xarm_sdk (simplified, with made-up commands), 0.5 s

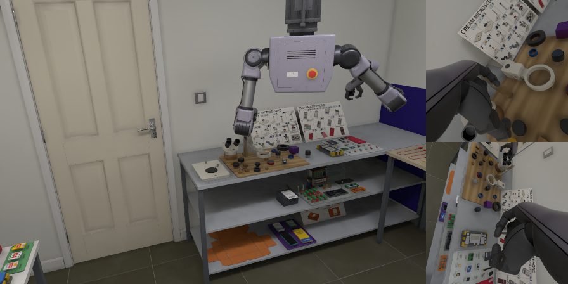R 457 -358 1212, 34 -25 -91, 10 97 -23, 4, tips 15 33 109, 22 60 110, 5 44 74, -11 40 66, -27 37 59. L 384 308 974, -1 1 -100, -100 2 1, 44, tips 15 -7 120, 24 -89 124, 5 -44 75, -11 -40 66, -27 -38 59. Base. Camera -1602 79 1639, 92 21 -33, 21 -98 -5
right.set_servo_cartesian([457.1, -357.8, 1212.2, -166.0, 20.9, 179.2])
right.set_gripper_position(37)
right.move_thumb(15.2, 32.7, 108.6)
right.move_index(22.0, 60.0, 109.6)
right.move_middle(5.0, 43.9, 73.8)
right.move_ring(-11.3, 40.4, 66.1)
right.move_little(-27.0, 37.4, 59.2)
left.set_servo_cartesian([384.1, 307.8, 973.6, 179.6, 0.5, -91.3])
left.set_gripper_position(386)
left.move_thumb(15.2, -7.5, 120.0)
left.move_index(24.3, -88.5, 124.3)
left.move_middle(5.0, -43.7, 74.7)
left.move_ring(-11.3, -40.4, 65.9)
left.move_little(-27.1, -38.0, 59.2)
base.move(0.0, 0.0, 0.0)

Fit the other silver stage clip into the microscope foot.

right.set_servo_cartesian([457.1, -357.8, 1212.3, -165.9, 20.8, 179.2])
right.set_gripper_position(40)
right.move_thumb(14.9, 32.2, 108.3)
right.move_index(22.3, 60.8, 109.7)
right.move_middle(5.0, 43.9, 73.9)
right.move_ring(-11.4, 40.5, 65.8)
right.move_little(-27.3, 37.4, 59.3)
left.set_servo_cartesian([350.2, 306.1, 929.7, 179.7, 0.1, -127.8])
left.set_gripper_position(140)
left.move_thumb(15.2, -26.9, 108.4)
left.move_index(22.7, -68.0, 109.8)
left.move_middle(5.0, -43.8, 75.5)
left.move_ring(-11.4, -40.4, 66.0)
left.move_little(-27.3, -38.0, 58.7)
base.move(-0.2, 0.1, 0.0)
